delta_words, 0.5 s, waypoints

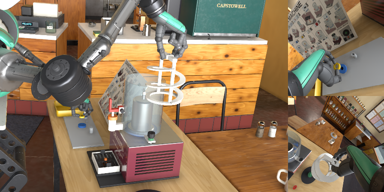R 93 258 1034, 0 100 0, 95 0 32, 18, tips 15 32 124, 24 65 125, 6 65 125, -10 43 56, -22 41 51. L -238 732 1573, 0 100 -1, -87 -1 -48, 11, tips 18 -28 107, 18 -62 108, 6 -45 64, -10 -42 58, -22 -41 52. Base. Camera 790, 3 36 93, 100 -8 0

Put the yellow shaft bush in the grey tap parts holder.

R right 0 close 14t503524491i498487496m499488495r500500500l500500500 L right 2 down 35 away 3 close 11t500498498i501505498m500500500r500500500l500500500 B500500500
